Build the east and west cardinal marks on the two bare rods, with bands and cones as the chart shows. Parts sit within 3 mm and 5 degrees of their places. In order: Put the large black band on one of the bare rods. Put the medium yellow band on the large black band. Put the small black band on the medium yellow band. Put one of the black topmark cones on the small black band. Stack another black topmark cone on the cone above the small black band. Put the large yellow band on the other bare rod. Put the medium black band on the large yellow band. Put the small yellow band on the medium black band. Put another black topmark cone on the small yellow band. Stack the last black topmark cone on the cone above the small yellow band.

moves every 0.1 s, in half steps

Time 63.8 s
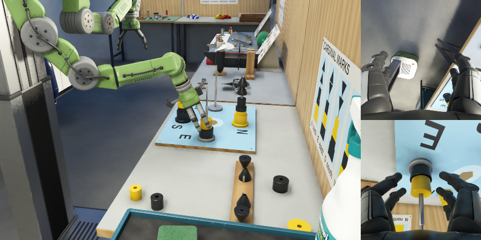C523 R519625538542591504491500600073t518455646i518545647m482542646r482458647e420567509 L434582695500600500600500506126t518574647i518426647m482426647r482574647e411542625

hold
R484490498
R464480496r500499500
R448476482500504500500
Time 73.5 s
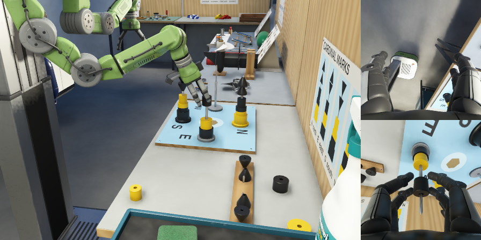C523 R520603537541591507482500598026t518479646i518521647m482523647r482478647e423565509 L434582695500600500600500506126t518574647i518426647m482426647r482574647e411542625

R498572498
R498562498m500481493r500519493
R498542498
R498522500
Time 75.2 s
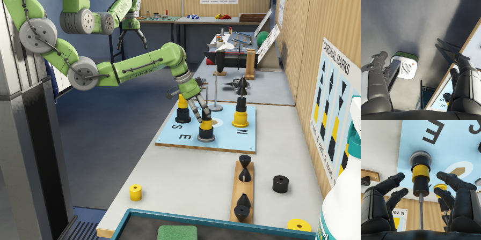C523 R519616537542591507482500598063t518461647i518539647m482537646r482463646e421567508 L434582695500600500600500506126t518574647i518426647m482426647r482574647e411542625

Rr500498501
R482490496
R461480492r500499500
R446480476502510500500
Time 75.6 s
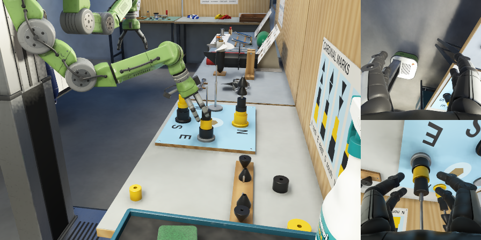C523 R516614536542591507482500598063t518461647i518539647m482539647r482461647e417569507 L435582695500600500600500506126t518574647i518426647m482426647r482574647e411542625

R440486455502522500500
R444496436500532500500
R452506422500536500500
R463512414500538502500
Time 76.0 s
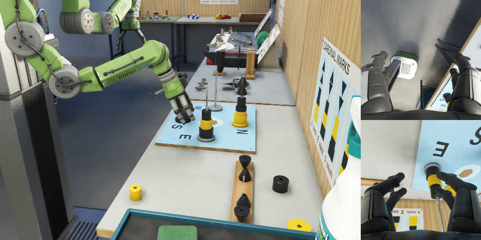C523 R505613524543590499503499600063t518461647i518539647m482539647r482460647e406573502 L434582695500600500600500506126t518574647i518426647m482426647r482574647e411542625

R473512411500538502500
R479510411498538500500
R481510412498540500500
R481510410500540500500
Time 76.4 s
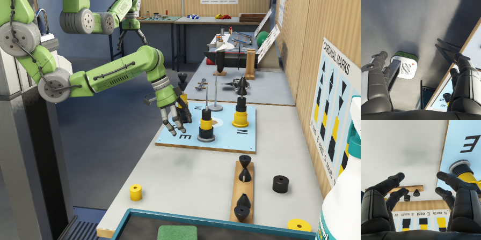C523 R500615505541591487531499595063t518461647i518539647m482539647r482460647e400574499 L434582695500600500600500506126t518574647i518426647m482426647r482574647e411542625

R481510410500538500500
R479510409498538502500
R479510409498538502500
R481510410498538500500
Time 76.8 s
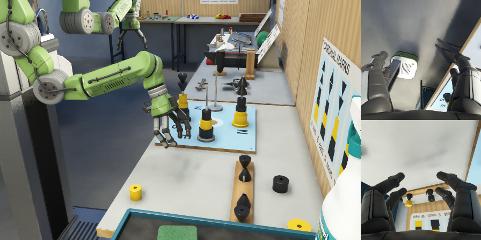C523 R496618485535591477557500582063t518461647i518539647m482539647r482460647e399575496 L434582695500600500600500506126t518574647i518426647m482426647r482574647e411542625

R481510412498540500500
R481508412500538500500
R481508414500536500500
R484508428498530500500
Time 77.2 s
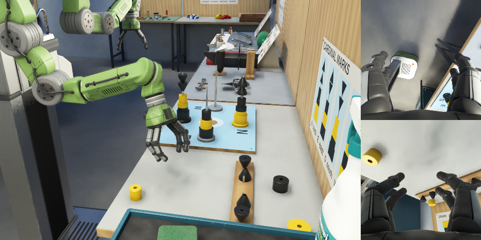C523 R493620466527591468577499563063t518461647i518539647m482539647r482460647e400575494 L434582695500600500600500506126t518574647i518426647m482426647r482574647e411542625

R488504446498522500500
R493502469500514500500
hold
hold
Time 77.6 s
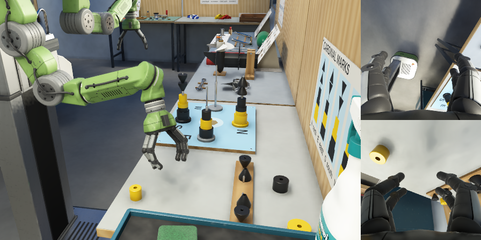C523 R491621458523591465584500554063t518461647i518539647m482539647r482460647e401574493 L434582695500600500600500506126t518574647i518426647m482426647r482574647e411542625

R498498500
hold
B501499502
B507496511
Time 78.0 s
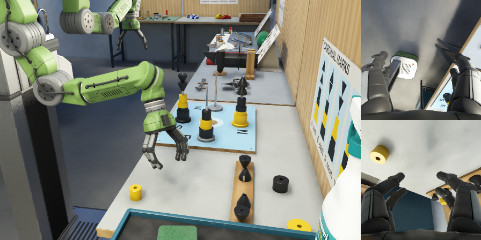C523 R491621458523591465584500554063t518461647i518539647m482539647r482460647e402574493 L434582695500600500600500506126t518574647i518426647m482426647r482574647e411542625

B516491527
B525485543
B532481556
B537478564
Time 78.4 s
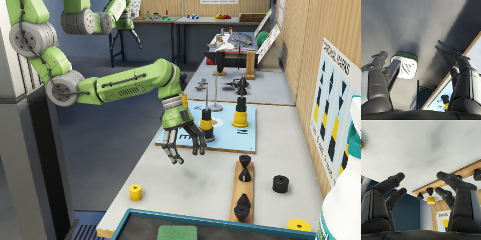C523 R509620466527591468577499564063t518461647i518539647m482539647r482460647e417575489 L424582695501600500598500518126t518574647i518426647m482426647r482574647e410542622

B539478567
B538478566
B534480560
B528484549
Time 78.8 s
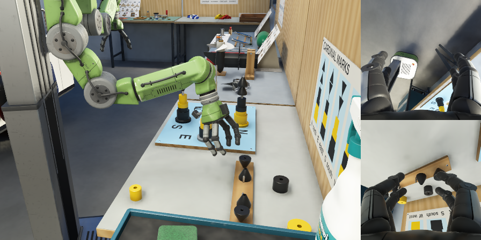C523 R538621482532591474563500578063t518461647i518539647m482539647r482460647e442574488 L411582690500600500593500537126t518574647i518426647m482426647r482574647e410542617

B520489534
B509495517
hold
hold
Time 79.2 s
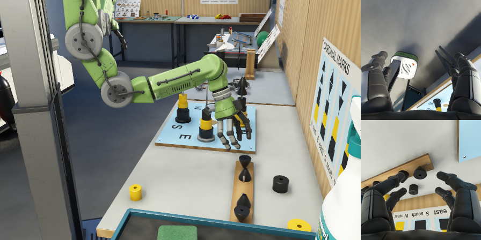C523 R547621489534591476558500582063t518461647i518539647m482539647r482460647e450575488 L406582688500600500590500543126t518574647i518426647m482426647r482574647e410542615

hold
hold
hold
R504502496500500500500
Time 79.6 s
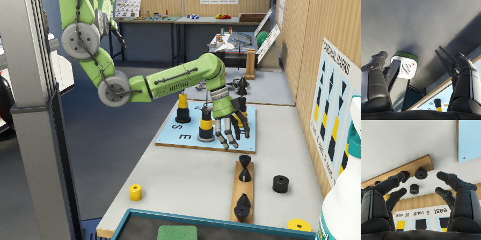C523 R546620490534591476558500582063t518461647i518539647m482539647r482460647e450574489 L405582689500600500590500543126t518574647i518426647m482426647r482574647e410542615

hold
hold
hold
R505516492i500499500m500499500r500501500
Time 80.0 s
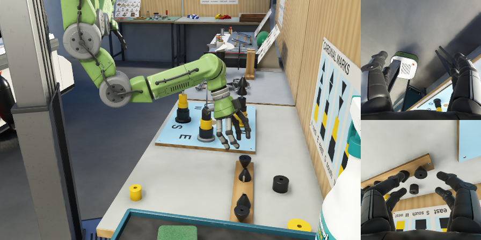C523 R546620489535591476558500581063t518461647i518539647m482539647r482460647e450575488 L406582689500600500590500543126t518574647i518426647m482426647r482574647e410542615

R514536485t500506499i500492499m500492499r500508499
R513552487t500502500i500498500m500498500r500502500
R507558493t500506499i500492499m500492499r500508499
R500552496t500499500i500502500m500502500r500499500
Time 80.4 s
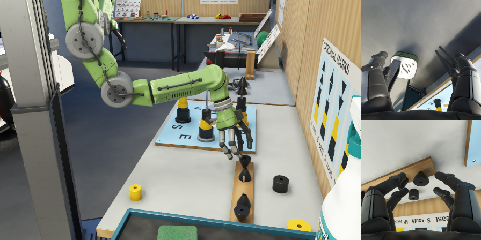C523 R549629488534591476558500581056t518464646i518535646m482535646r482464646e452575488 L406582689500600500590500543126t518574647i518426647m482426647r482574647e410543615

R498536498
R496518498
Rt500499501
hold
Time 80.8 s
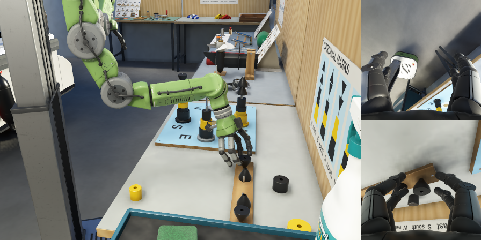C523 R549636487534591476558500581057t518463646i518536646m482536646r482464646e451575488 L406582689500600500590500543126t518574647i518426647m482426647r482574647e410542615

hold
Rt500503500i500497501m500497501r500502501
Rt500508500i500492501m500492501r500508501
Rt500512499i500488500m500488500r500512500 L498498498
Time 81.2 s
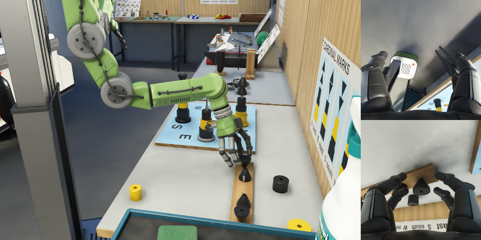C523 R549636487534591476558500582052t518466647i518534647m482534647r482466647e451575488 L406582689500600500590500543126t518574647i518426647m482426647r482574647e410543615

Rt500512500i500488500m500488500r500512500
Rt500508498i500489497m500489497r500511497
Rt500501500i500498500m500498500r500501500
Rt500503499i500495499m500493498r500506498
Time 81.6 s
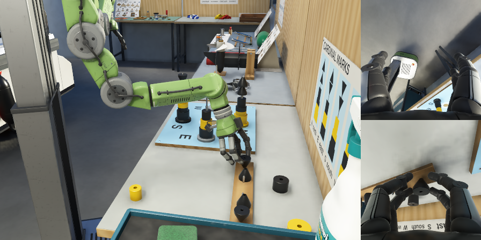C523 R549636487535591476558500582028t518478646i518521645m482525646r482475646e451575488 L406582689500600500590500543126t518574647i518426647m482426647r482574647e410542615

Rt500512497i500483495m500480494r500520494
Rt500521492i500471487m500468486r500532487
Rr500531487
R498494498t500489504i500515505m500498500r500502500
